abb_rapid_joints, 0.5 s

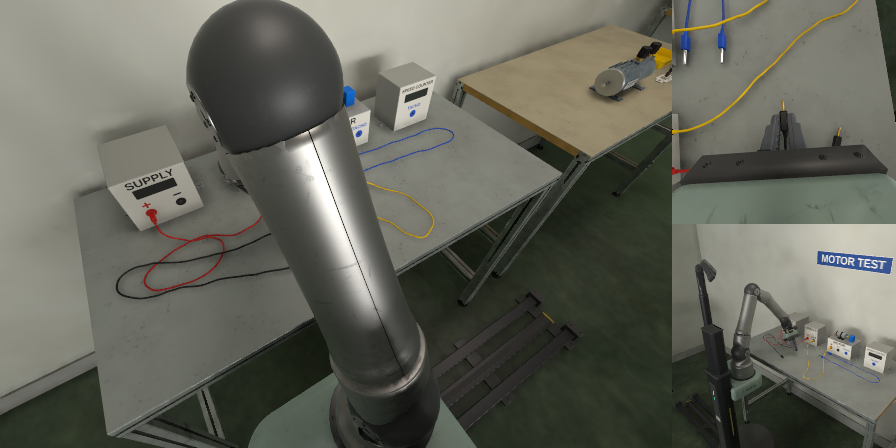R joints -18 20 -17 122 -32 45 117, 452 -81 911, -1 -46 -89, -100 2 0, 11. Torso joints 468. Base. Camera -2 110 1474, 54 -33 -78, -52 -85 0
MoveAbsJ [-18.3,19.8,-17.5,122.2,-31.7,45.0,116.8], vmax, fine, tool0;
g_MoveTo 10.8;
Set_torso [468.4];
Set_base [0.0,0.0,0.0];

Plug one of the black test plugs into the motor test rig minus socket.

MoveAbsJ [1.3,16.7,-12.5,121.5,-35.0,24.3,69.6], vmax, fine, tool0;
g_MoveTo 0.0;
